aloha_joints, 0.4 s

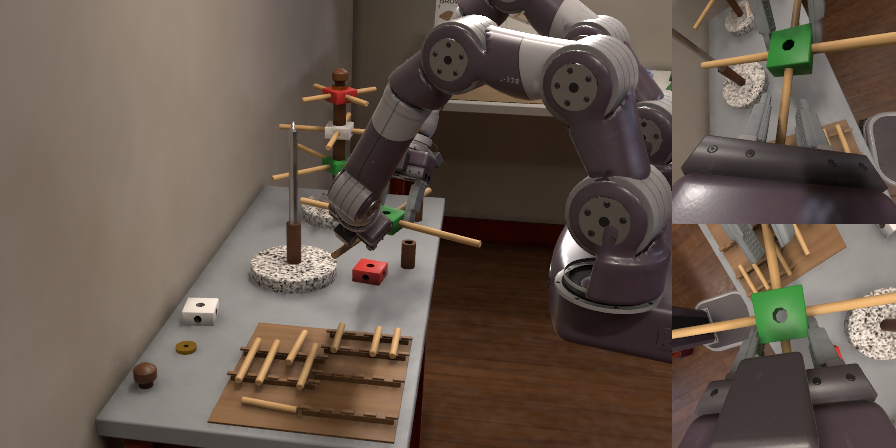R joints 10 43 1 106 47 43 -133, 478 -152 185, 6 50 -87, 99 -11 0, 57. L joints -10 21 53 78 93 44 0, 488 -43 190, 24 -75 -61, -87 10 -47, 34. Torso joints 732. Base. Camera -26 1217 763, 38 -84 -38, -91 -41 1
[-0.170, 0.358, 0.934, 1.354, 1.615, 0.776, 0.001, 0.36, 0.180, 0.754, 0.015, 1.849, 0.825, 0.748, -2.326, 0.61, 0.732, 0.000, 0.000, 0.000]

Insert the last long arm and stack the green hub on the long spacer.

[-0.124, 0.262, 0.924, 1.444, 1.556, 0.769, 0.027, 0.36, 0.181, 0.752, 0.015, 1.850, 0.826, 0.750, -2.328, 0.50, 0.732, 0.000, 0.000, 0.000]
